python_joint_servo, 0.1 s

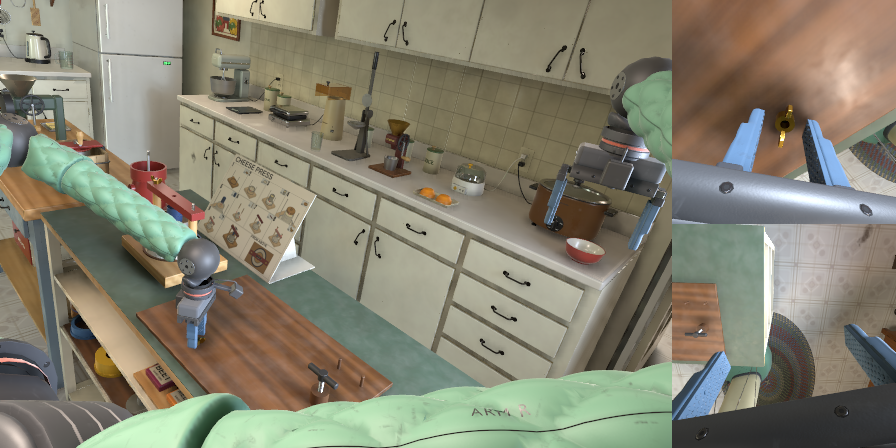R joints 140 63 -123 87 110 -103 21, 740 -572 515, 0 0 -100, 0 -100 0, 110. L joints 92 41 -111 122 80 -72 14, 616 109 32, 0 0 -100, -92 -38 0, 38. Torso joints 705. Base. Camera -30 -499 749, 83 39 -41, 48 -87 15
right.servo_j([2.445, 1.091, -2.151, 1.526, 1.925, -1.801, 0.362])
right.gripper.move(0.110)
left.servo_j([1.604, 0.721, -1.940, 2.122, 1.395, -1.263, 0.244])
left.gripper.move(0.038)
torso.move(0.705)
base.move(0.000, 0.000, 0.000)

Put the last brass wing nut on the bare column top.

left.servo_j([1.596, 0.719, -1.942, 2.117, 1.386, -1.258, 0.246])
base.move(0.000, 0.000, 0.001)
